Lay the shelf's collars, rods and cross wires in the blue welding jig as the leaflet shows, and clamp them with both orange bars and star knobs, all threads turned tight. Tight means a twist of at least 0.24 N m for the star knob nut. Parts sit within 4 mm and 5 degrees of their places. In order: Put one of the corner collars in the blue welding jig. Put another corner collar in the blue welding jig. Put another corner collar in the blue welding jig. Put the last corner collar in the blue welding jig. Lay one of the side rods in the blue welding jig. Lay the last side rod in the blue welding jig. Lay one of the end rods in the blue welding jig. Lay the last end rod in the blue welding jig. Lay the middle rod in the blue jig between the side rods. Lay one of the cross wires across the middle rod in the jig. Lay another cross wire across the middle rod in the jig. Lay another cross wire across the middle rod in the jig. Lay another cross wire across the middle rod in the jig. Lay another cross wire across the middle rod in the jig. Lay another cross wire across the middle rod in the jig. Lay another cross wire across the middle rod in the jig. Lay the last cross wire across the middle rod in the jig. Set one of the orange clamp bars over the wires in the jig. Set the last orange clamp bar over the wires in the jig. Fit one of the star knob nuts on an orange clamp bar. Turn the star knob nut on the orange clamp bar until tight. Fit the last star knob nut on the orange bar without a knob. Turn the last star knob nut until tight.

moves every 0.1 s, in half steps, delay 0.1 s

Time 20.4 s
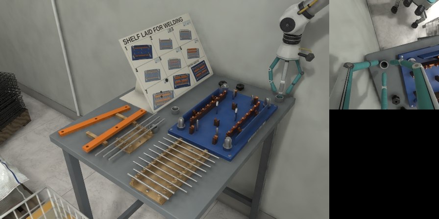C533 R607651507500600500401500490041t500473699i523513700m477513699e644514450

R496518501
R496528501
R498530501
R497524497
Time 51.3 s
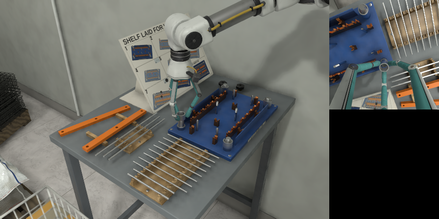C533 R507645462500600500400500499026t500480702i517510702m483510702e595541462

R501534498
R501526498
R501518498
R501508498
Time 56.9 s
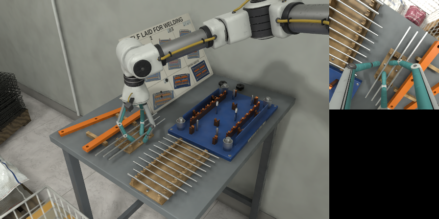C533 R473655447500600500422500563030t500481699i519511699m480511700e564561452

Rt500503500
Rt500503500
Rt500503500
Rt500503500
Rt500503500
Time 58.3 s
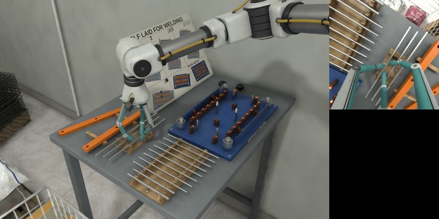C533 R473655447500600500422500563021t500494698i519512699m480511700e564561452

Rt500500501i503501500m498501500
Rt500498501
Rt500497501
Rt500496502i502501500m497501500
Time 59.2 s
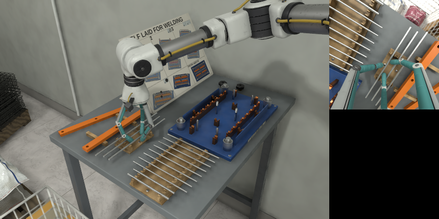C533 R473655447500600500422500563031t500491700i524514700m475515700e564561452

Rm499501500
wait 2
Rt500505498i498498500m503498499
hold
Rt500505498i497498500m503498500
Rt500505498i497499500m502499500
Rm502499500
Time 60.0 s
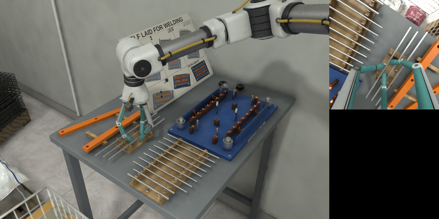C533 R473655447500600500422500563024t500496698i522513700m478513700e564561452

Rt500505498i497498500m503498500
Ri498497500m502498500
Rt500505498i498496499
Ri497495499m502497500
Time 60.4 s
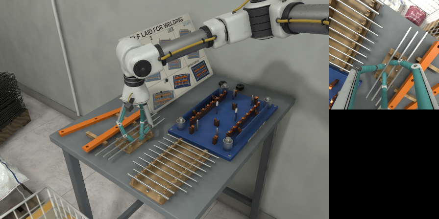C533 R473655447500600500422500563022t500497697i520513700m479513700e564561452

Rm502496499
Rm503496499
Ri498496499
hold
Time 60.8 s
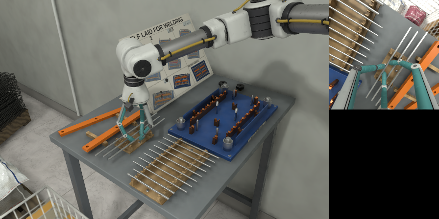C533 R473655447500600500422500563021t500497697i520512700m480512700e564561452

R503494497
R503480497
R504462499
R509446504
R521438511501500502500
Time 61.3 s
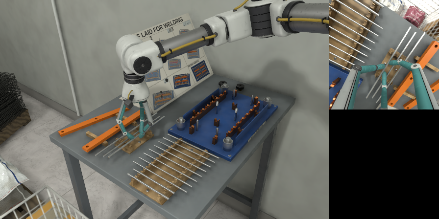C533 R473650447500600500422500563021t500497697i520512700m480512700e565559453

R552446532503500505500
R585456554506500509500
R617474575509500512500
R632484585512500513500
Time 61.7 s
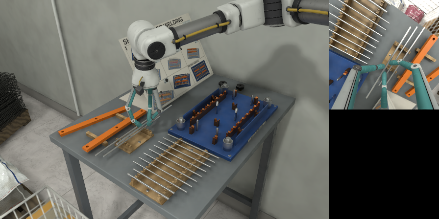C533 R485643455495600503422494563021t500497697i520512700m480512700e579551459

R639494590512500515500
R639496590515500517500
R639496590513500517500e633406502
R639496588513500517500
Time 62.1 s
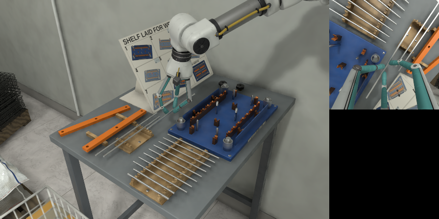C533 R508643472486598512424481562021t500497697i520512700m480512700e603534463

R636498586510500516500
R629504582510500514500
R602512564509500510500
R569516544
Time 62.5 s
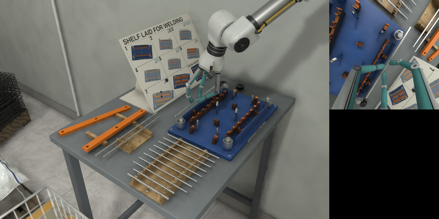C533 R529643487477596518426471560020t500497697i520512700m480512700e621521459

R537514521
R517508508
hold
hold
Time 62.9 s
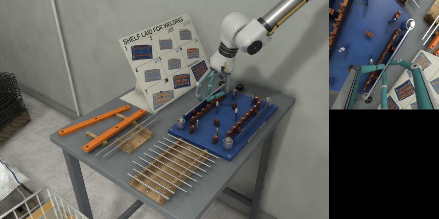C533 R534645490476595519426470560020t500497697i520512700m480512700e623520458

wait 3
R499496498
hold
hold
R499498496
hold
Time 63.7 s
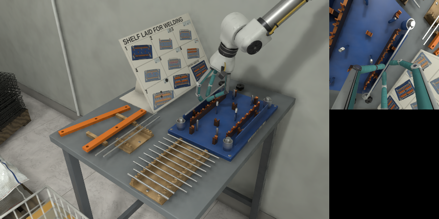C533 R533645490477595519426470560020t500497697i520512700m480512700e623520458

hold
hold
R502502499501502502500
R500508500
R500512500
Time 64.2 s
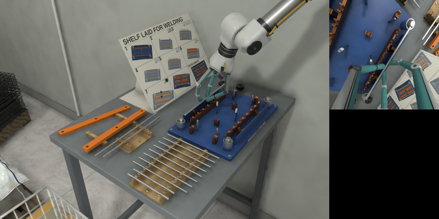C533 R533646490476595519426469560020t500497697i520512700m480512700e622520459

R499514498
R501510498
R501508496
R501502498502500501500
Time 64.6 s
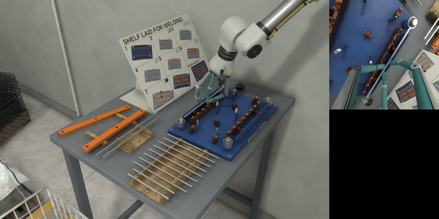C533 R533649490476595519427469561020t500497697i520512700m480512700e621521459

hold
hold
R503496497500500500500
hold
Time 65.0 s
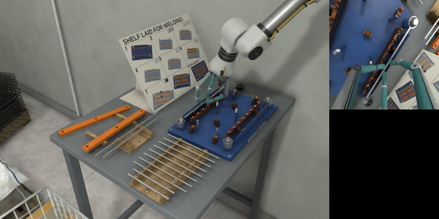C533 R533649490476595520427468560020t500497697i520512700m480512700e621522459

hold
Rt500495502i502501500m498501500
hold
Rt500495502
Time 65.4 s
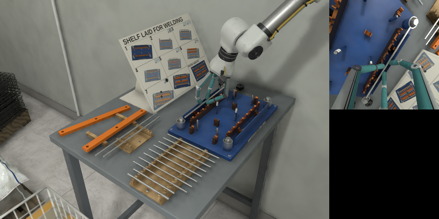C533 R533649490476595520427469560024t500494699i521512700m479513700e621521459

R501498498t500495502i502502500m498502500
Ri502501500m498501500
Rt500496501i502501500m498501500
Rt500498500
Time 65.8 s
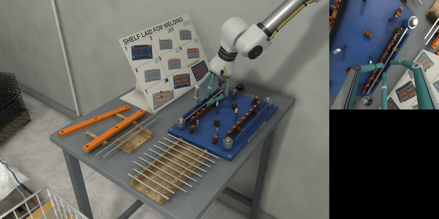C533 R533649490476595520427469561030t500492699i524514700m476514700e621521459

hold
Rt500498500
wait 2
R500486494500496500500t500496501
R496472486499488498500t500495502
R474464474499466496500e498500501
R447466462497442495500
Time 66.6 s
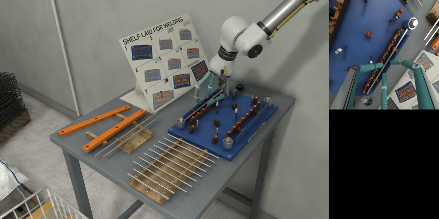C533 R533646489476595519424470558032t500488700i524514700m476514700e622520459

R426476455496418491500t500501500
R418486455497406488500t500503499i501500500m499500500
R420490455498398486500
R423494458498396486500
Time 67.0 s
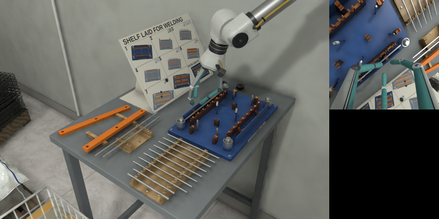C533 R521643481476597505405475517032t500490700i525514700m476514700e614525461

R427494459501396487500
R430496460503396487500t500501500
R432496460507396488500
R432496460508396490500
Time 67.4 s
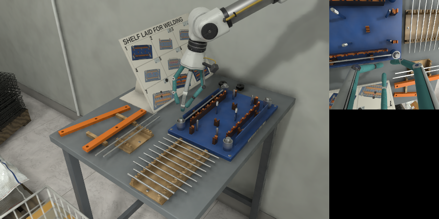C533 R508643474484598493411483459031t500491700i525514700m475514700e602535463

R434496461510398491500
R436496461511398493500
R437496458513398493500
R437496458513396495500
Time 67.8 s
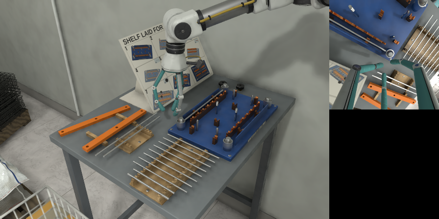C533 R497643468495599491450490414031t500491700i525514700m475514700e588546462

R435496457514396498500
R435498457515398500500e426538478
R432498454515398502500
R428498453516398504500
